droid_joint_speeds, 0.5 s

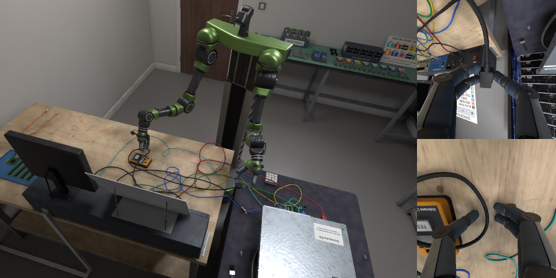R joints 10 21 87 20 -73 150, 650 -285 877, 0 0 -100, -94 -35 0, 26, tips 0 -22 146, 12 21 147, -12 21 146. L joints 23 15 118 -12 -75 -109, 638 420 1071, 73 -15 -66, 19 98 -1, 19, tips 0 18 145, 12 -18 146, -12 -18 146. Torso joints 625. Base. Camera 1375 619 2107, -62 -35 -70, -57 82 8

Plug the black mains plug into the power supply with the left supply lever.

[0.00, 0.00, -0.01, 0.00, 0.00, 0.00, 0.81, 0.000, 0.005, 0.000, 0.000, -0.004, 0.000, 0.000, -0.006, 0.000, 0.00, 0.00, 0.00, 0.00, 0.00, 0.00, 0.96, 0.000, 0.000, 0.000, 0.000, 0.000, 0.000, 0.000, 0.000, 0.000, 0.000, 0.000, 0.000, 0.000]
